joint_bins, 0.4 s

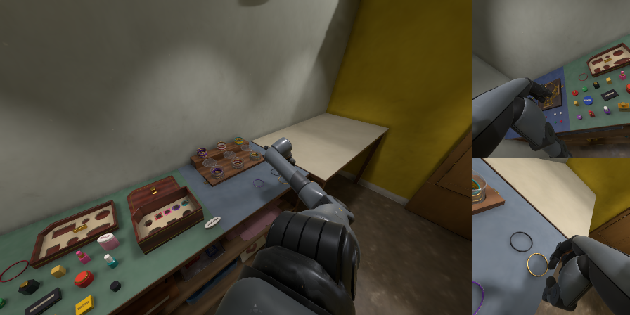R joints -21 53 36 78 25 -84 71, 214 -814 87, 1 10 -99, -30 -95 -10, 4, tips 18 32 108, 25 60 108, 6 44 75, -13 41 67. L joints 103 100 -86 108 -86 66 -148, 536 274 383, 0 0 -100, -100 0 0, 96, tips 17 13 122, 29 -106 123, 6 -107 125, -18 -107 121. Torso joints 655. Base. Head -60 33. Camera 94 -77 644, 42 -73 -55, -87 -50 0

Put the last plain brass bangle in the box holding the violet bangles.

143 122 109 101 102 142 162 10 128 128 128 128 128 128 128 128 128 128 128 128 128 129 128 129 128 128 128 255 128 128 128 128 128 128 128 128 128 128 128 128 128 128 128 128 128 128
